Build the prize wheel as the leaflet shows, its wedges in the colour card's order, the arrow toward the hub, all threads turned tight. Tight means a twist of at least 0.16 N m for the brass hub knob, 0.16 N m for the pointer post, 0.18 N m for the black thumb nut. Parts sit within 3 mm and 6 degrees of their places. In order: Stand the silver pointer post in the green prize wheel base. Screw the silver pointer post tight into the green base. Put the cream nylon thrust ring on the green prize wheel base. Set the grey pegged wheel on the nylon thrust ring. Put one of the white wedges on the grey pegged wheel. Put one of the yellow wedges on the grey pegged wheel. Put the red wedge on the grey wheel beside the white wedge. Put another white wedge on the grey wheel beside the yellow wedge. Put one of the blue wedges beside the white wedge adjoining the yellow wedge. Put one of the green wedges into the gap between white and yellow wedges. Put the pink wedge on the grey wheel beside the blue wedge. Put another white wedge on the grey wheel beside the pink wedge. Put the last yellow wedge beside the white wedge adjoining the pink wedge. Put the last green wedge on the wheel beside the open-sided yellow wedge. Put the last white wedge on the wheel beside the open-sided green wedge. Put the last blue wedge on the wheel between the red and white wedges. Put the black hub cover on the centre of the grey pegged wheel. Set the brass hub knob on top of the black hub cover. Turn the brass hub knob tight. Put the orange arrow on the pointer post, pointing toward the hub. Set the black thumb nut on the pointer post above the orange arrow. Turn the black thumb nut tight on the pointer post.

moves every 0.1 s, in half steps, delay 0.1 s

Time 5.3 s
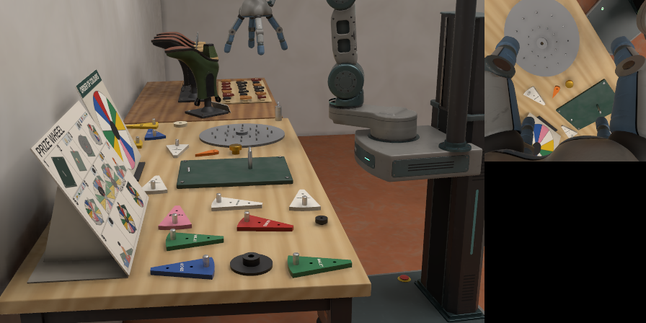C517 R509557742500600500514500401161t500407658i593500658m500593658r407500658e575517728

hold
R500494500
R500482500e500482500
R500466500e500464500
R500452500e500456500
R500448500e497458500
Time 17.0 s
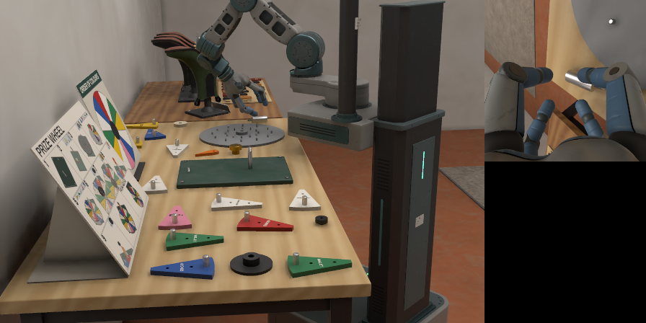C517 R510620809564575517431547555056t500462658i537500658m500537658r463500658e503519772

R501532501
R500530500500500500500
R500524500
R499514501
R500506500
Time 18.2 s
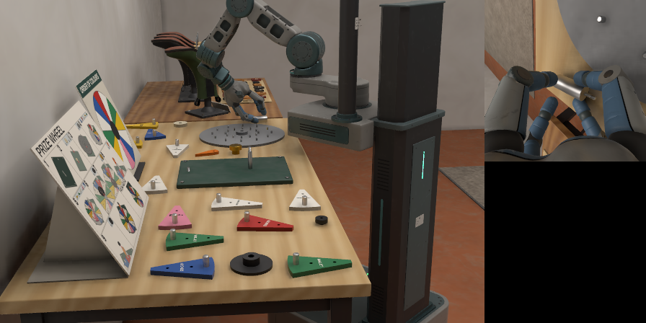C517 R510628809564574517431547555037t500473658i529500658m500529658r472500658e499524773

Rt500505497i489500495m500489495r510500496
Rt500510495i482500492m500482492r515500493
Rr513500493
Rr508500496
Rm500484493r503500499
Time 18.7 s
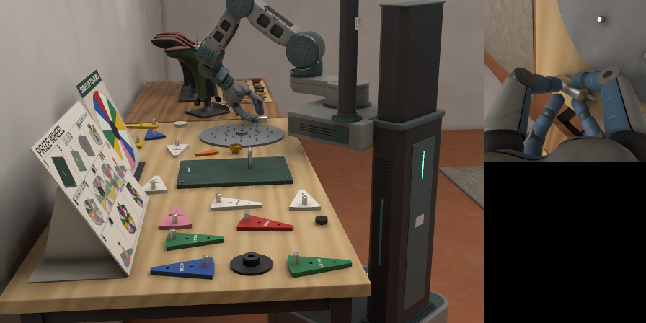C517 R510628809564574517431547555027t500482653i528500657m500527657r486500651e499524773

hold
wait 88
R503496500499500501500
R503490500497500506500
R506486500497498511500
R508486500495496518500
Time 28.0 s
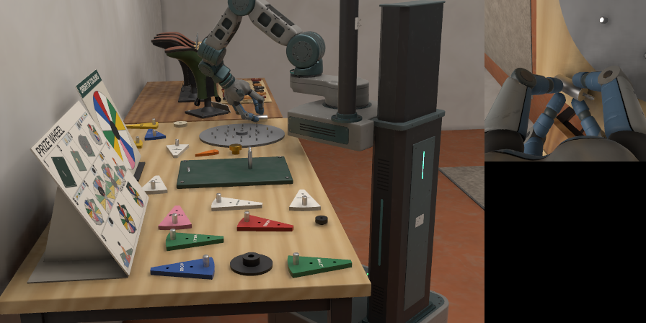C517 R510627809562576517429546554026t500482653i528500657m500527657r488500651e501522774

R513484502494496525500
R514482503491496531500
R516480502488494534500
R517482501486492538500
R518484502485492542500
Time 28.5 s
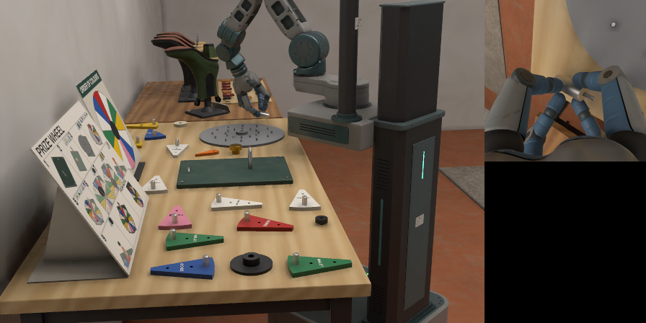C517 R513623809540591513417530547026t500482653i528500657m500527657r488500651e518509775

R520486503483492546500
R523488504482492548500
R521492502479492547500
R520496503477492549500
R517500503477490549500
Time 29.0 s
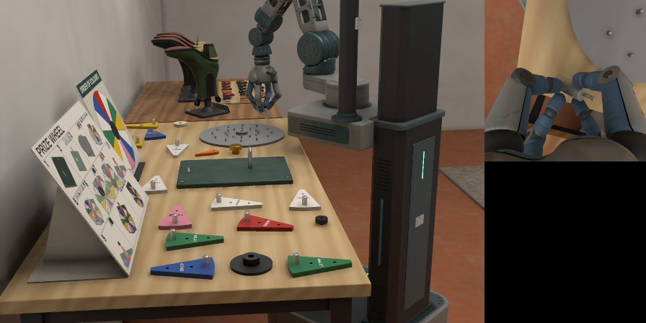C517 R517621809498600499408499538026t500482653i528500657m500527657r488500651e548499778

R517502503477490549500
R515504505477492546500
R514508503477492543500
R511512503479492539500
R510512502481492535500
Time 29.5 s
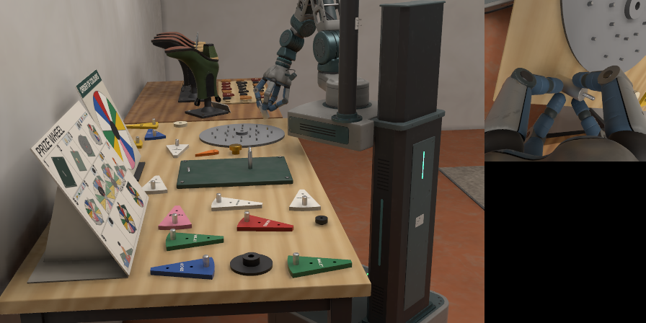C517 R519622809459589479412468534026t500482653i528500657m500527657r488500651e565501793

R510512502482494531500
R508512500486496526500
R506512500489498521500
R503510500491498514500
R503508500494498508500
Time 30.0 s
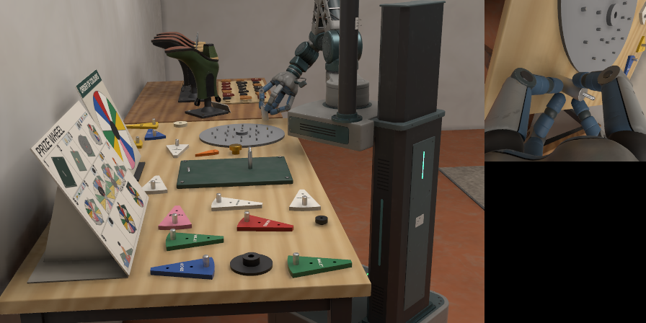C517 R521624809441573466420452536026t500482653i528500657m500527657r488500651e575512811

hold
hold
R500500500
hold
hold
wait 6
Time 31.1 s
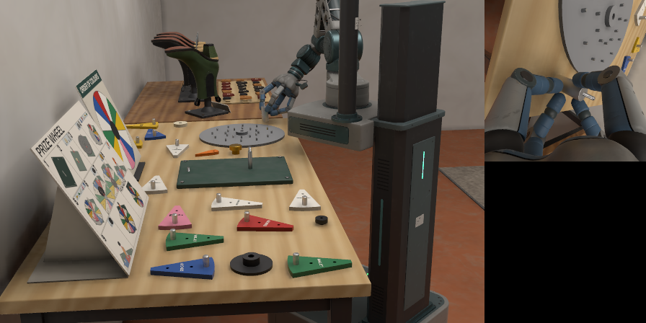C517 R521625809439571465421451536026t500482653i528500657m500527657r488500651e576514814

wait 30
R500502500
R500506500
R500508500
R500508500
R500508500
R500506500
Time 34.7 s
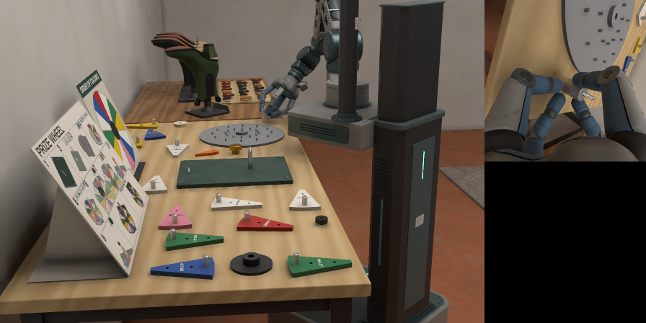C517 R521627809439571465421451536026t500482653i528500657m500527657r488500651e576516816

R500506500
R500506500
R500500500
hold
hold
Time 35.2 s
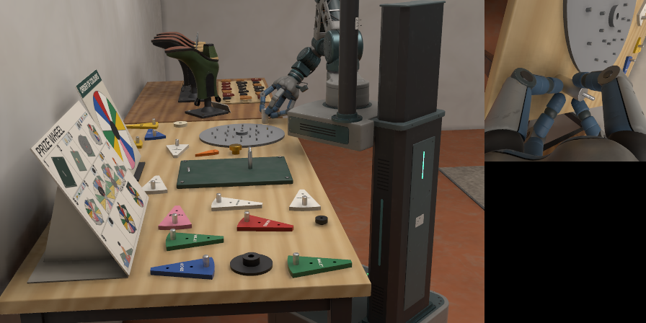C517 R521627809439571465421450536026t500482653i528500657m500527656r488500651e576516816

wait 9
Rt500498501i485500494m500486494r498500501
Rt500491503i494500497m500495497r489500503
Rt500483504i506500500m500506500r479500506
Rt500482504i511500501m500511501r476500506
Ri511500501m500511501
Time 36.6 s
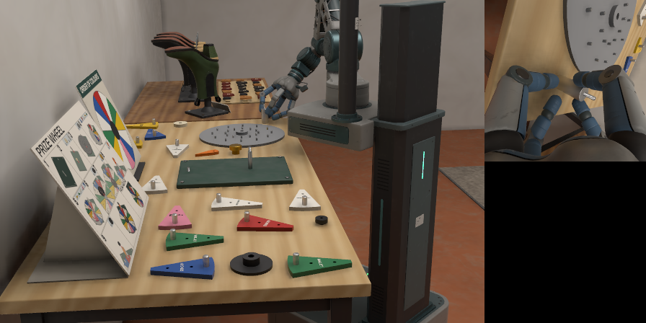C517 R521627809439571465421451536041t500471656i530500657m500530656r475500655e576516816

Rt500494501
Ri503500500m500503500
hold
R500492500i499500500
R500476500
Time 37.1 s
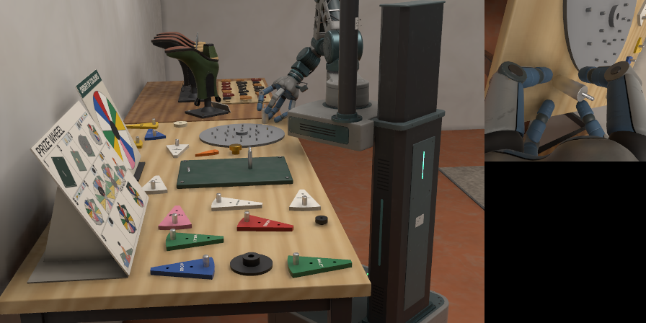C517 R521627809439571465421451536058t500462658i539500658m500539657r462500658e576516816

R500466500503500497500
R499466499506498492500
R494470497510496485500
R494478497515496481500
R493482496516496479500
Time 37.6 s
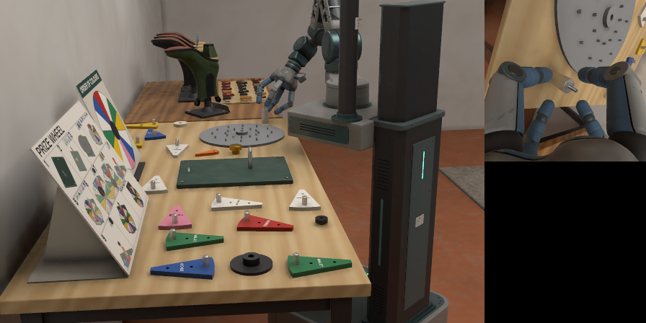C517 R520619809446578468417455532058t500462658i538500658m500539657r462500658e574508807

R493484496516496479500
R493484496516494476500
R492484497516494476500
R490486495516494476500
R493486496515494478500
